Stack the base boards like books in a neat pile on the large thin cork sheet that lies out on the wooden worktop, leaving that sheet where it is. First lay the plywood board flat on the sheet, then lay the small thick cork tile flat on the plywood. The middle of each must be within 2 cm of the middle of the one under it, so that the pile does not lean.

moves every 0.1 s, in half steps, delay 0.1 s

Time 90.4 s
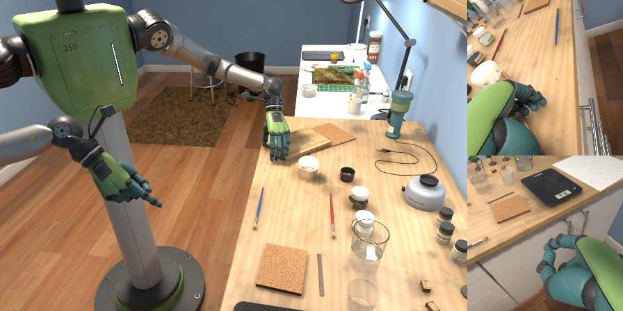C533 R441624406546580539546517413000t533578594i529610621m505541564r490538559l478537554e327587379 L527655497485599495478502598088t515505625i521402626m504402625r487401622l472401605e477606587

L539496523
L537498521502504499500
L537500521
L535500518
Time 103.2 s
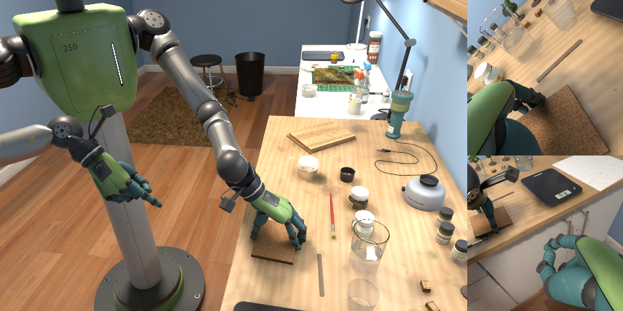C533 R441624406546580539546517413000t533578594i529610621m505541564r490538559l478537554e327587379 L520656393502600500405502530096t515509624i521398625m504396625r487399621l472394601e479614485

L501480502t501486501m500501501
L500478500m500502501l500498499
L500478500t500495500i500499500
L500488500t500512498i500490498m500502500r500502500l501500500
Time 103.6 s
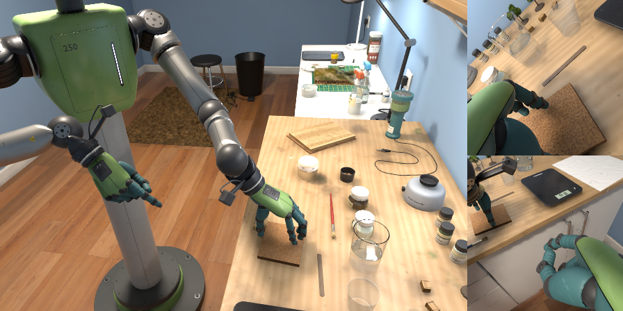C533 R441624406546580539546517413000t533578594i529610621m505541564r490538559l478537554e327587379 L520651393502600500405502530073t515490626i521408628m504397625r487402622l471395602e480613485

L500496500t500508498i500493498m500504500r500504500l501504502
Lt500508498i500495498m500504500r500505500
Lt500500499i500498499m500505500r500505500l500502501
Lt500497500m500504500r500505500
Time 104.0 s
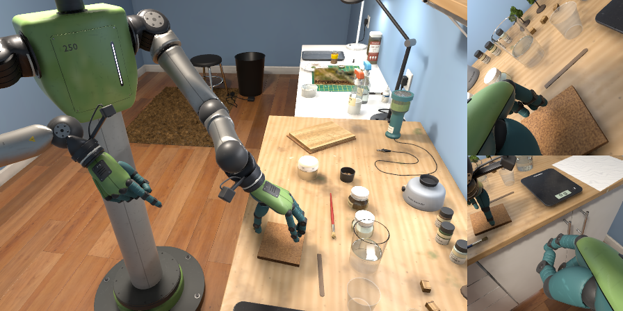C533 R441624406546580539546517413000t533578594i529610621m505541564r490538559l478537554e327587379 L520649393502600500405502530080t515497625i521404627m504401626r487406622l472398603e480612484

Lt500495500i500496498m500504500r500505500l500499500
Li500491498m500505500r500505500
Lt500496500m500505500r500505500
Lt500496500m500505500r500505500l500502501
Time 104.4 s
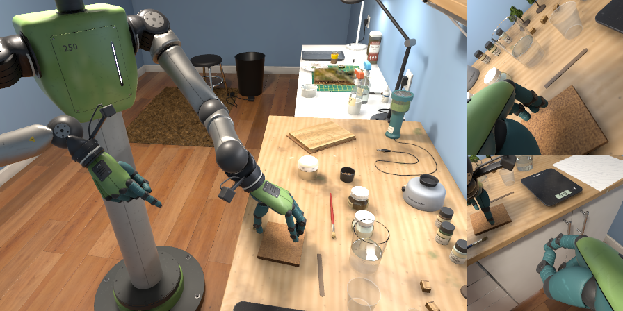C533 R441624406546580539546517413000t533578594i529610621m505541564r490538559l478537554e327587379 L520649393502600500405502530074t515494624i521404627m504406626r487412622l472397603e480612484

Lm500505500r500505500l500503502
Lt500497500m500505500r500505500
Lt500497500m500505500r500505500l500499500
Lt500497500m500505500r500505500l500503502
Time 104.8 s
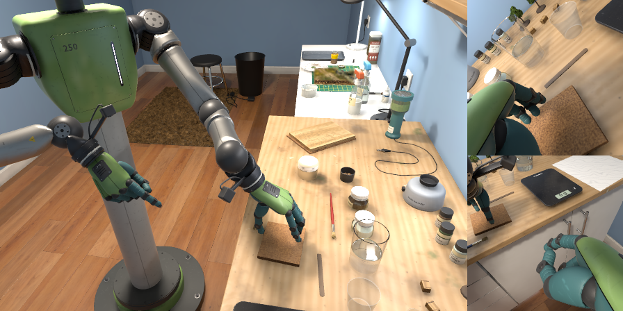C533 R441624406546580539546517413000t533578594i529610621m505541564r490538559l478537554e327587379 L520649393502600500405502530070t515490625i521398626m504412626r487418622l472400604e480612484

Lt500497500m500505500r500505500l500504502
Lt500497500m500505500r500505500l500503501
Lm500505500r500505500l500504502
Lt500498500m500505500r500505500l500505502
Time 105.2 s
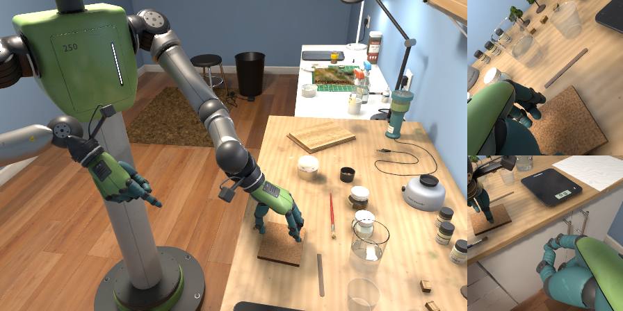C533 R441624406546580539546517413000t533578594i529610621m505541564r490538559l478537554e327587379 L520649393502600500405502530063t515487625i521398626m504418626r487424622l472404607e480612484

Lt500498500m500505500r500505500l500505502
Lt500497500m500506500r500505500l500504501
Lm500505500r500505500l500506501
Lt500497500m500506500r500505500l500505500
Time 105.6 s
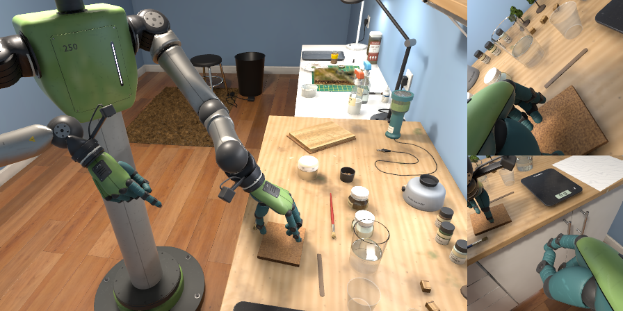C533 R441624406546580539546517413000t533578594i529610621m505541564r490538559l478537554e327587379 L520649393502600500405502530058t515484625i521398626m504425626r487430622l472410609e480612484

Lt500497500m500506500r500505500l500505500
Lt500497500m500506500r500505500l500505500
Lt500497500m500506500r500505500l500505500
Lt500497500m500506500r500505500l500505500
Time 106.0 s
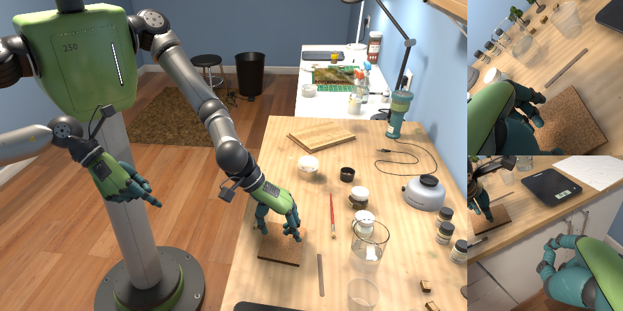C533 R441624406546580539546517413000t533578594i529610621m505541564r490538559l478537554e327587379 L520649393502600500405502530051t515481625i521398625m504432626r487436622l472417609e480612484

Lt500497500m500506500r500506500l500505500
Lt500496500m500506500r500506500l500505500
Lt500496500m500506500r500506500l500505500
Lt500496500m500506500r500506500l500505500
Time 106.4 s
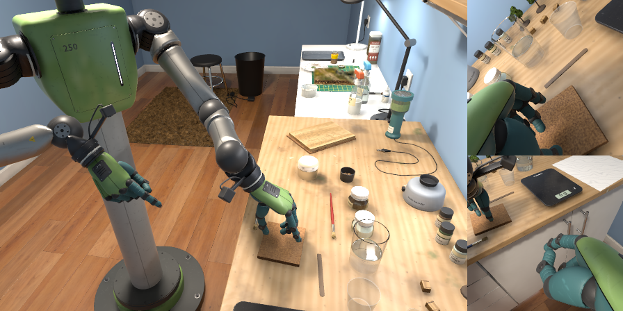C533 R441624406546580539546517413000t533578594i529610621m505541564r490538559l478537554e327587379 L520649393502600500405502530044t515477625i521398625m504439626r487443622l472423609e480612484

Lt500496500m500506500l500505500
Lt499496500m500506500l500505500
Lt499495500l500505500
Lt500495500l500505500
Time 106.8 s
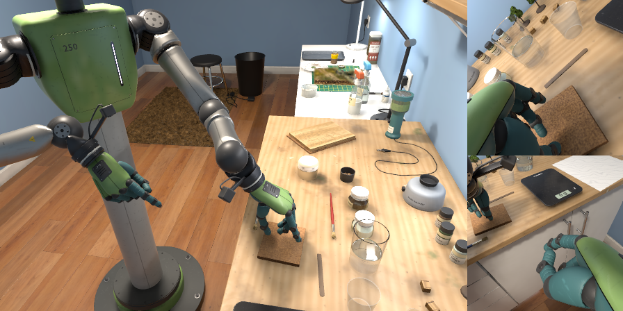C533 R441624406546580539546517413000t533578594i529610621m505541564r490538559l478537554e327587379 L520649393502600500405502530035t515473625i521398625m504447626r487449622l472430609e480612484

Lt500495500l500505500
Lt500495500l500505500
Lt500495500m500501500l501505500
Lt500495500l501505500
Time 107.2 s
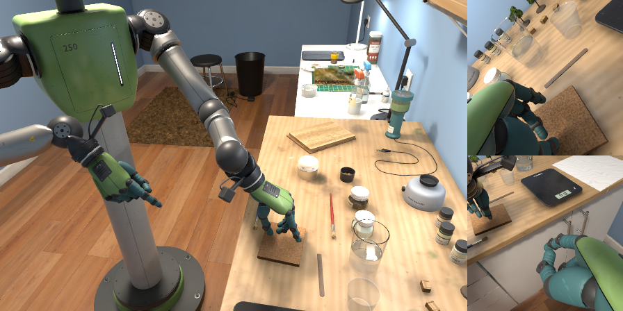C533 R441624406546580539546517413000t533578594i529610621m505541564r490538559l478537554e327587379 L520649393502600500405502530028t515467625i521398625m504449626r487449622l472436609e480612484

Lt500495500l500505500
Lt500495500l500505500
Lt500495500l500505500
Lt500497499i501500500m500501499r500487500l499494501
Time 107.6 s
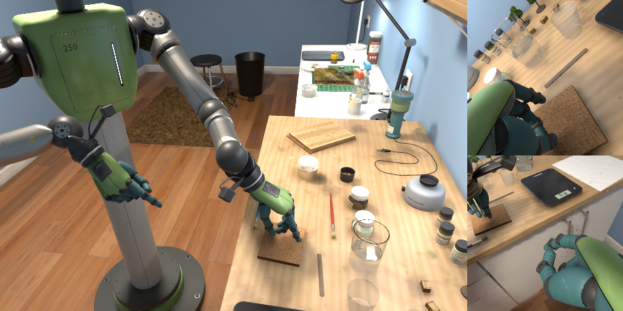C533 R441624406546580539546517413000t533578594i529610621m505541564r490538559l478537554e327587379 L520649393502600500405502530022t515461625i521398625m504450626r487449622l472442609e480612484

Lt501493497i500504501m500502498r500481500l500485500
Lt500498500i500502500m500500499r500502500l500502500
Lr500506500l501508499
Lr500507499l501508499
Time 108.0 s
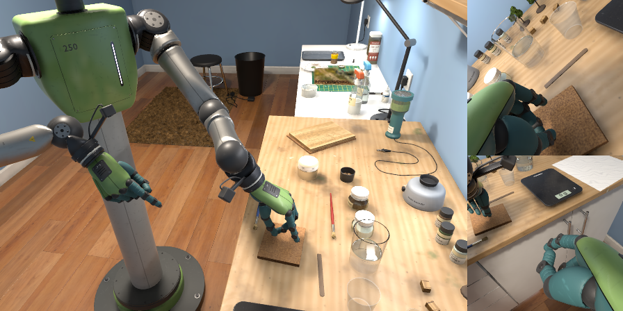C533 R441624406546580539546517413000t533578594i529610621m505541564r490538559l478537554e327587379 L520649393502600500405502530015t516456624i521403627m504450625r487436622l471434610e480612484

Lr500505499l501506499
Li500496498r500505500
Li500496498
Lt500497498i500494498r500481500l500484501
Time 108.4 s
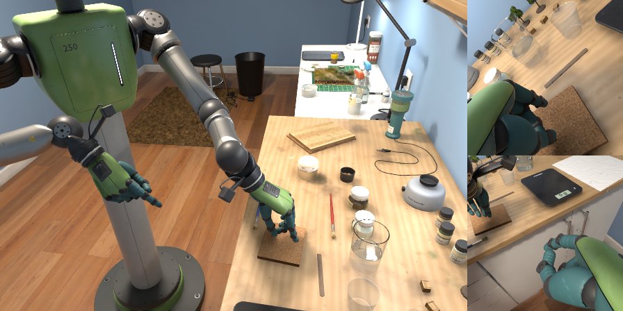C533 R441624406546580539546517413000t533578594i529610621m505541564r490538559l478537554e327587379 L520649393502600500405502530015t516457625i521405627m504449625r487447622l472446609e480612484

Lt500491496i500497499m500502499l500479500
Lt501487494i500499500m500504498
Li500501500
Lt499500500i500495499m500501500
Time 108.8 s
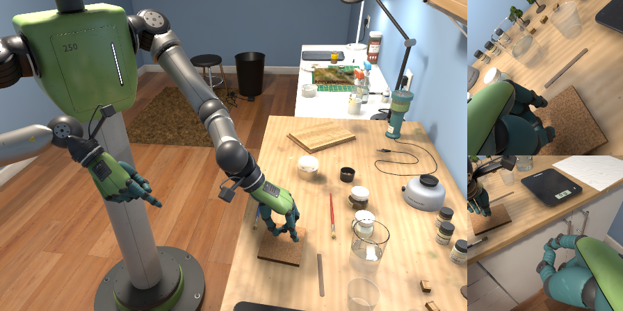C533 R441624406546580539546517413000t533578594i529610621m505541564r490538559l478537554e327587379 L520649393502600500405502530009t516451622i521405627m504449625r487430622l472428609e480612484

Lt498506503i500495499
Lt499501501i500498500m500501500
Lt499498499i500502500
Lt499505501i500498499m500499500
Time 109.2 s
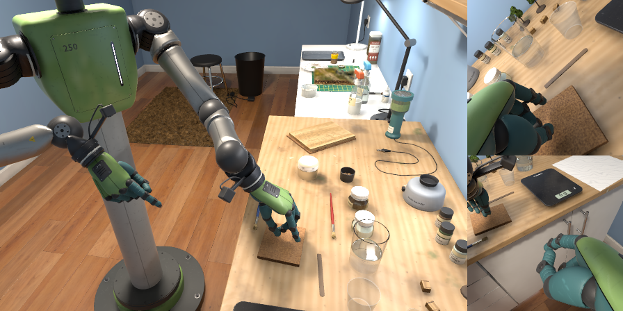C533 R441624406546580539546517413000t533578594i529610621m505541564r490538559l478537554e327587379 L520649393502600500405502530008t517449622i521401626m504452624r487428622l472426609e480612484

Ll500501500
Lt498509504i500500499m500498501r501505500l500505500
Lt498507503i500504500r501506500l500506500
Li500505500r500506500l500505500
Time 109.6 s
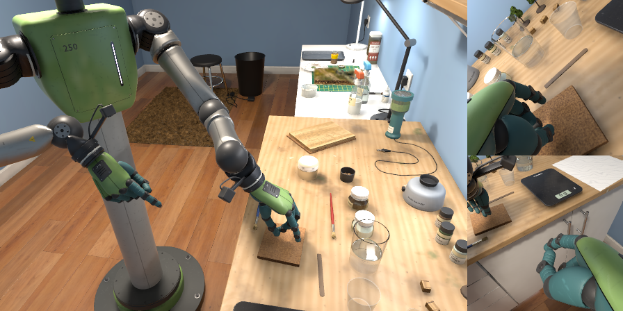C533 R441624406546580539546517413000t533578594i529610621m505541564r490538559l478537554e327587379 L520649393502600500405502530011t517452622i521400625m504451624r487429622l472427609e480612484

Li500504500r500506500l500505500
Li500504500r500506500l500505500
Li500504500r500506500l500505500
Li500504500r500506500l501505500
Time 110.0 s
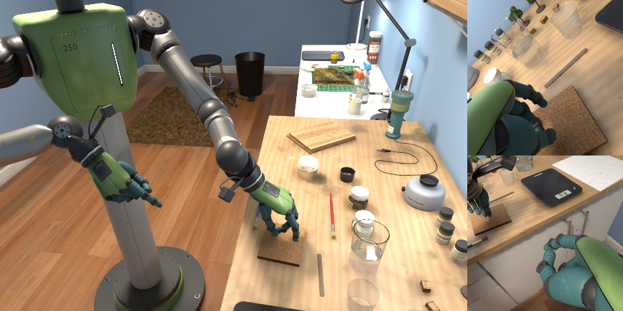C533 R441624406546580539546517413000t533578594i529610621m505541564r490538559l478537554e327587379 L520649393502600500405502530012t516456624i521406626m504450625r488437622l472434609e480612484

Li500504500r500506500l501505500
Lt499502500i500504500r500506500l500505500
L500500500498500501500t499515500i501524500m500482502r500492500l500494500
L503500498t499521500i501518500m500480501r500488499l500491500
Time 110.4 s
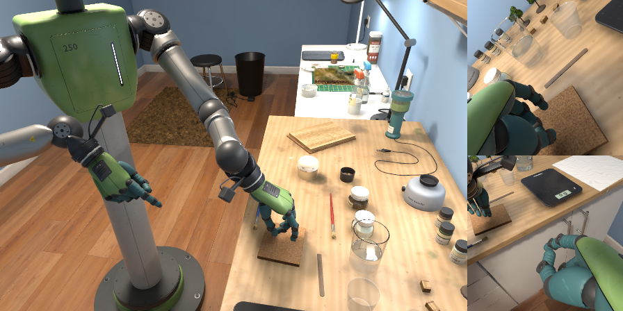C533 R441624406546580539546517413000t533578594i529610621m505541564r490538559l478537554e327587379 L520649393502600500405502530011t516456624i520411626m504450625r488444622l473440609e480612484

L508500497497502502500t500523500i500508499m500480500r500483500l500484500
L508498497496502501500t500521500i500491499m500485499r500484500l499484501
L509500499496502501500t500519500i500484500m500482499r500481500l499479500
L508500497496502501500t500519500i500482500m500480499r500484501l500480498
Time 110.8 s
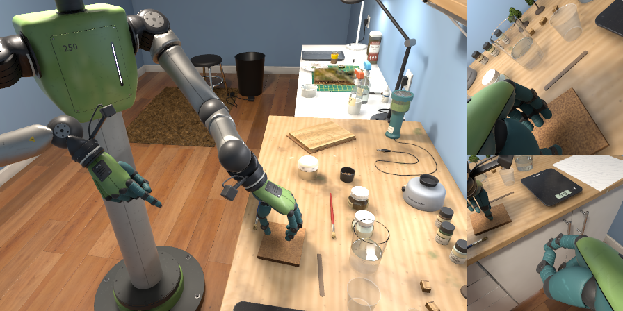C533 R441624406546580539546517413000t533578594i529610621m505541564r490538559l478537554e327587379 L522649392501600497405502531039t515480624i521425625m504427626r488428622l472425610e481612485

L509500499495500503500t500519500i500484500m500480500r500479500l501483495
L509500499495500503500t500516500i500483499m500481500r500479500l501487494
L509500499496502501500t500518497i500483497m500482499r500482497l500485492
L508500497496502501500t500517494i500482494m500483495r500482494l500484490
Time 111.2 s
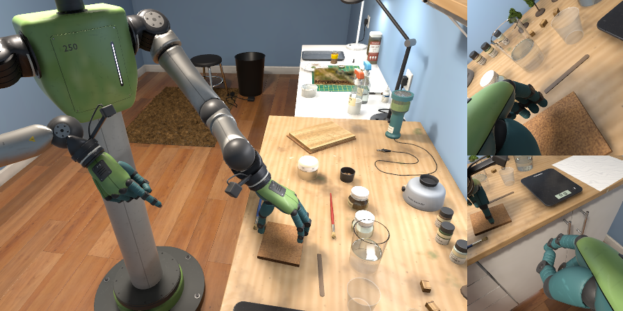C533 R441624406546580539546517413000t533578594i529610621m505541564r490538559l478537554e327587379 L523649392499600494405501531086t515504625i521403625m504403626r487403623l472403606e481613486

L506500498496502501500t500514493i500488494m500487494
L503500498r500492496l500494495
L502500499t500503497
hold
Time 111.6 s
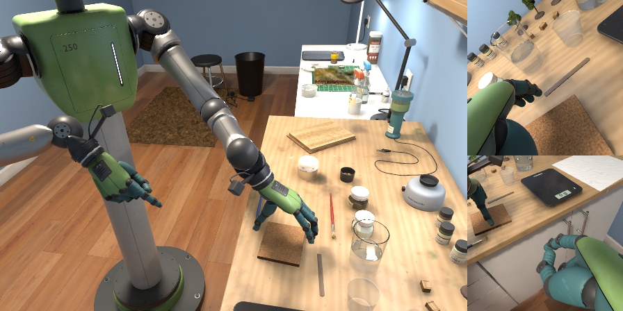C533 R441624406546580539546517413000t533578594i529610621m505541564r490538559l478537554e327587379 L525649391499600491406502533096t515521618i521386619m504385620r487385617l472388597e482613487

Ll499497498
hold
Ll499497498
L500502500
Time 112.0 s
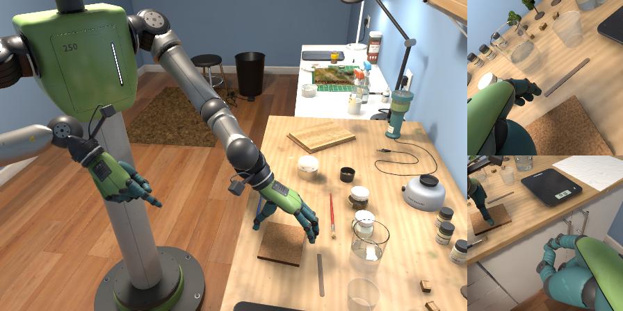C533 R441624406546580539546517413000t533578594i529610621m505541564r490538559l478537554e327587379 L525649391499600491406502533096t515521617i521385619m504384620r487384616l472388597e482613487

L500516500
L499530503
L499534503
L501530502
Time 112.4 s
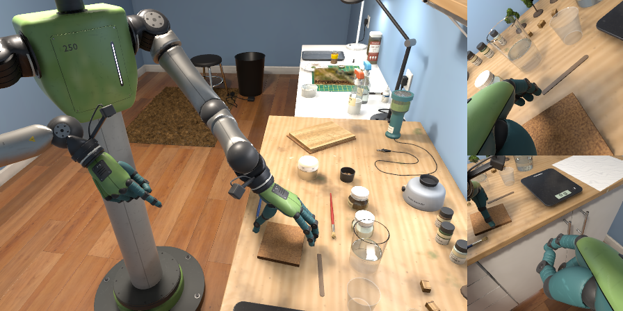C533 R441624406546580539546517413000t533578594i529610621m505541564r490538559l478537554e327587379 L525652391499600491406502533096t515521617i521385619m504384620r487384616l472387596e481614487

L500526500
L500522500
hold
Lt500500501
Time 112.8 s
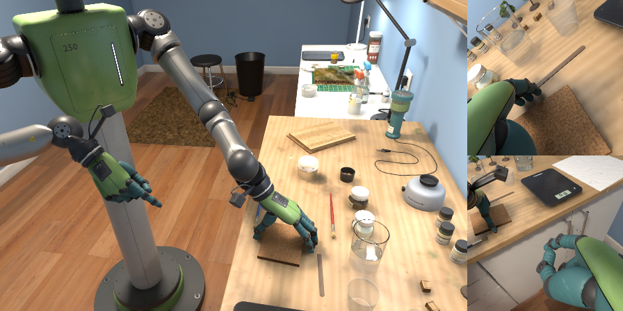C533 R441624406546580539546517413000t533578594i529610621m505541564r490538559l478537554e327587379 L525658391499600491406502533096t515521617i521385619m503384619r487384616l472387596e480615487

Lm501501501
Lt500497502i500503501
Lt500491503i499506502m501503501r500505504l500505504
Lt500487504i499507503m500504501
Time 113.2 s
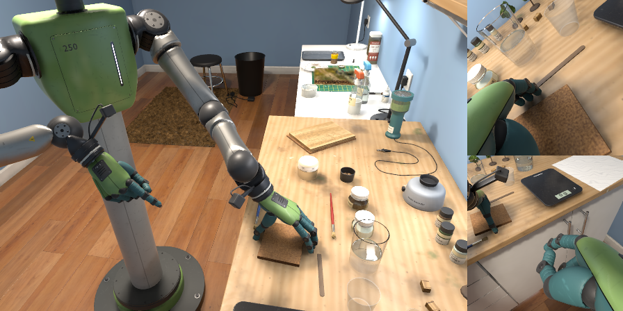C533 R441624406546580539546517413000t533578594i529610621m505541564r490538559l478537554e327587379 L525658391500600491406503533096t515522618i521385619m504384619r487384616l472387596e480615487

hold
Li500503501l500502501
Lt500490503i500502501r500501500
L501508502m500502501r500501500
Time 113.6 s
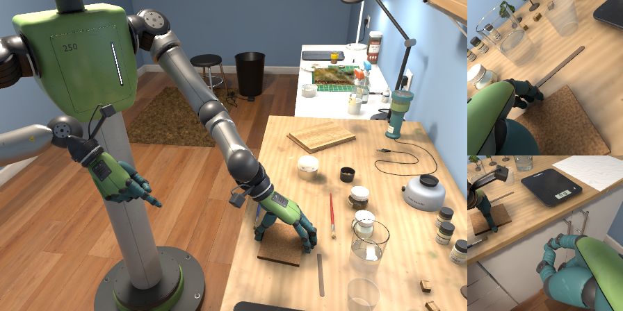C533 R441624406546580539546517413000t533578594i529610621m505541564r490538559l478537554e327587379 L525658391499600491406502533096t515516620i521392622m504386620r487389620l472392600e480615487

Lt500491503i500502501m500503502r500502501l500501501
Lt500491502i500502501m500503502r500502501l500502502
Lt500491502i500502501m500504502r500503501
Lt500491502i500502501l500502502
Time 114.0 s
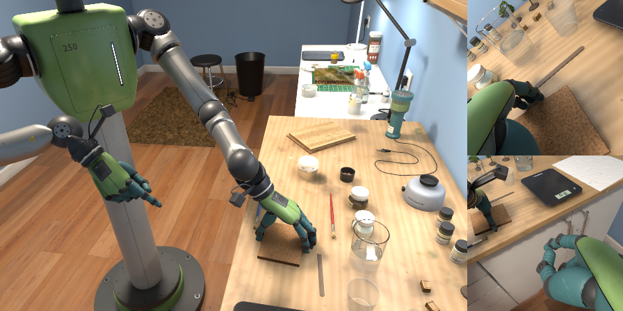C533 R441624406546580539546517413000t533578594i529610621m505541564r490538559l478537554e327587379 L524657391498600491406501533096t515513621i521394623m504387621r487391620l472393601e480615487

Li500502501m500504502r500502501
Lt501491503i500503502m500507503r500502501l500502501
Lt501488504i500505503m500508504r500505501l500502501
L501510504
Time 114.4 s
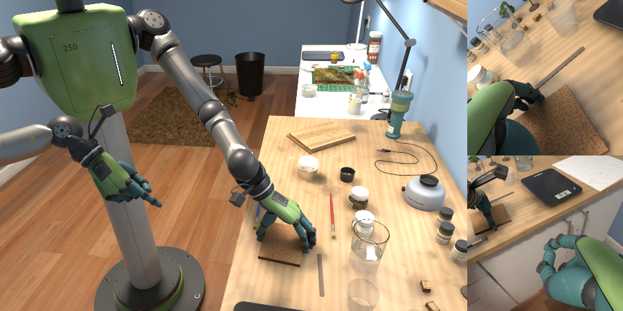C533 R441624406546580539546517413000t533578594i529610621m505541564r490538559l478537554e327587379 L525657391499600491406502533096t515511622i520396624m504389622r488393621l472397603e480614487

L499508503i500505502
L499508503i500506502r500502500l500499500
L499506503t500485503i500510502m500510501r500503500
Li500511503r500501500l500502501
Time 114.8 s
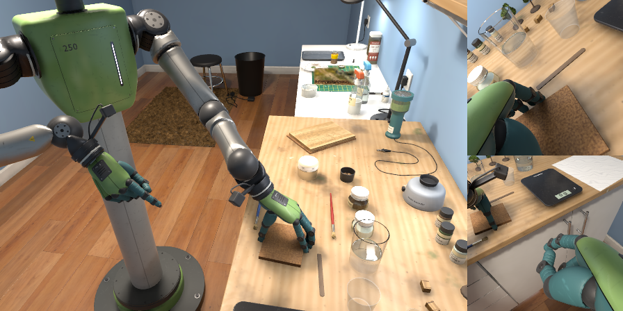C533 R441624406546580539546517413000t533578594i529610621m505541564r490538559l478537554e327587379 L525657391499600491406503533096t515509624i521396625m504392625r488397622l473400605e480615487

Lm500507501r500502500
Lt499485503m500503501r500503501
hold
hold
hold
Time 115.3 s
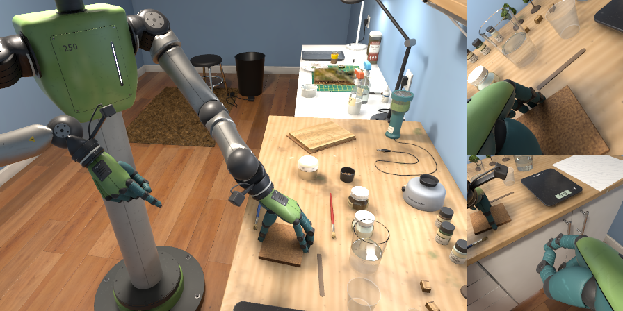C533 R441624406546580539546517413000t533578594i529610621m505541564r490538559l478537554e327587379 L525656391500600491406503533096t515509624i521397625m504396625r488398622l473402606e480615487

L499506503
L499502503e507496503
L499498503
L501496502
L500490500m500501500r500502500
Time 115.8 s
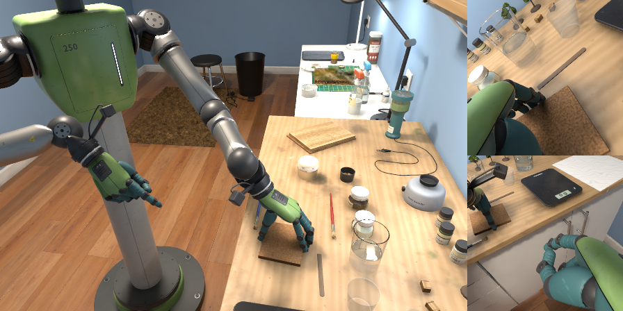C533 R441624406546580539546517413000t533578594i529610621m505541564r490538559l478537554e327587379 L525656392499600491406502533096t514509624i521398625m504397625r488398622l473402606e481614487

L500484500
L500480500
L500476500
L500474500t501485503r500503501
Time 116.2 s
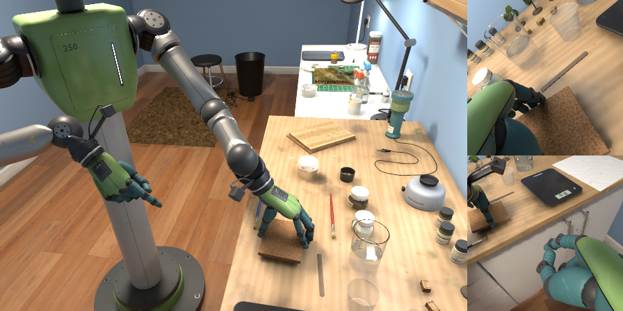C533 R441624406546580539546517413000t533578594i529610621m505541564r490538559l478537554e327587379 L525653392499600491406502533096t514509624i521398625m504397625r487398622l473402606e482614488

L502476499
L500486500
L500494500
L500500500
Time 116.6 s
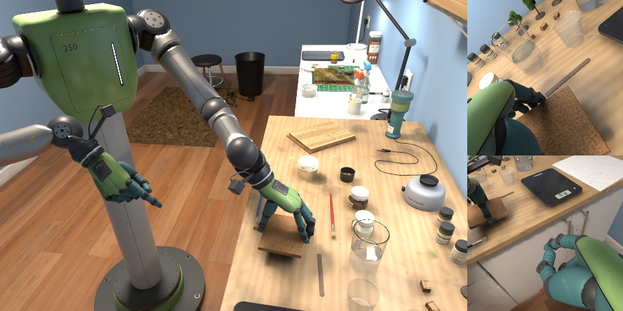C533 R441624406546580539546517413000t533578594i529610621m505541564r490538559l478537554e327587379 L525649392499600491406502533096t515509624i521398625m504397625r487398622l473402606e482613487

hold
L500498500
L503486508500502500500
L506474517500504500500
L514470532500506500500
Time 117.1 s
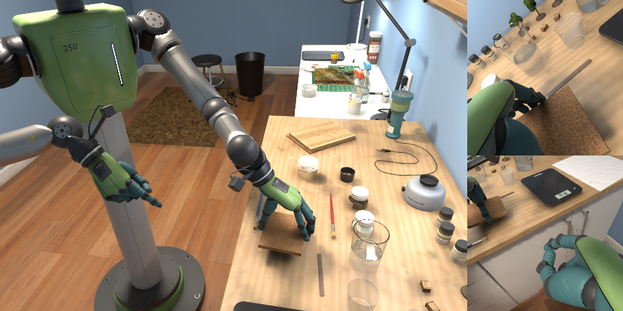C533 R441624406546580539546517413000t533578594i529610621m505541564r490538559l478537554e327587379 L525647393499600491406502534096t515509624i521398625m504397625r487398622l473402606e483613488

L517472544500508500500
L524472559501510502500
L528474572501514502500i499510502m500500499r501503501
L536476584500516500500e537504586
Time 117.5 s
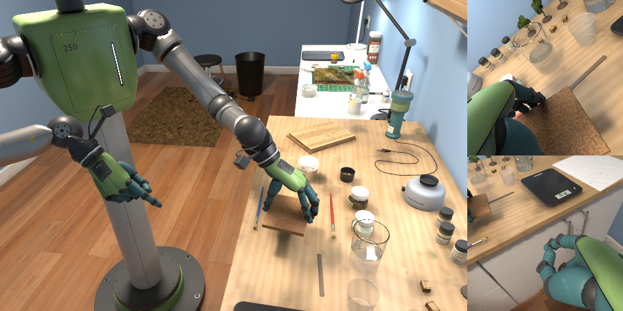C533 R441624406546580540546517413000t533578594i529610621m505541564r490538559l478537554e327587379 L529640403498600491408502540096t515509624i521398625m504397625r487398622l473402606e488614496

L537480593500518500500e538500595
L539482596500518500500
L540484598500518500500t500486503m500505502r500501500
L541488600501518502500
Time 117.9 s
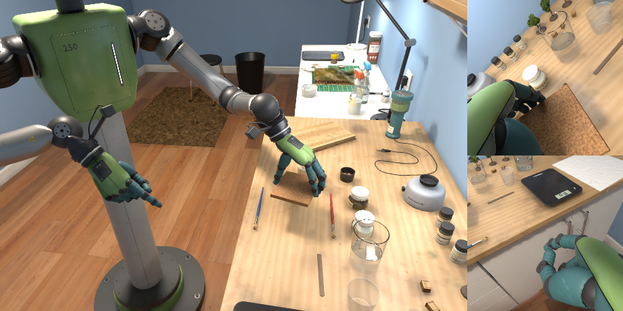C533 R441624406546580540546517413000t533578594i529610621m505541564r490538559l478537554e327587379 L537636423498600492414502552096t515509624i521398625m504397624r488398622l472402606e495615516

L541490600501518502500
L541494600500520500500
L539496601498520501500
L538498599498518501500
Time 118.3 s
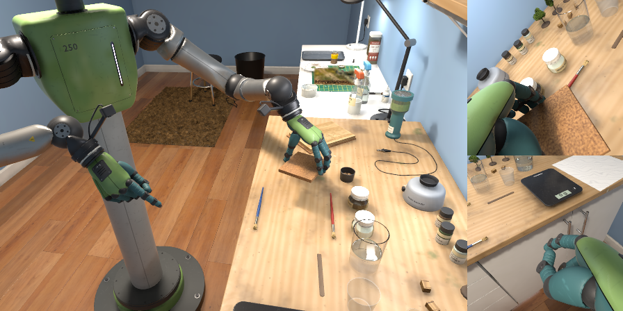C533 R441624406546580539546517413000t533578594i529610621m505541564r490538559l478537554e327587379 L546634445496600492423502563096t515509624i520398625m504398626r488398622l472402606e499611538

L541498600500518500500
L540500598501518502500
L542502601501518502500
L542504601500518500500m500502500r500502501
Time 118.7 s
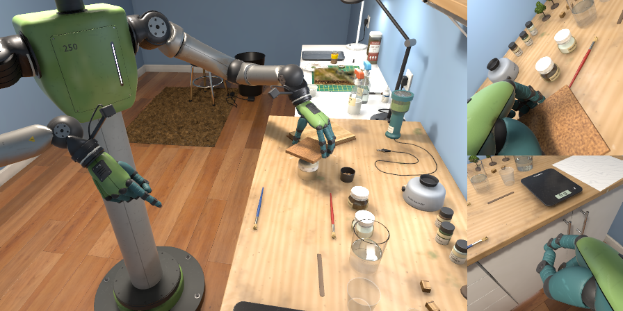C533 R441624406546580539546517413000t533578594i529610621m505541564r490538559l478537554e327587379 L555634467495600493432502574096t515509624i520398625m504398626r488398622l472402606e500604558

L540506598500518500500
L541508600500518500500
L541510600500518500500
L540514598500518500500r500501500
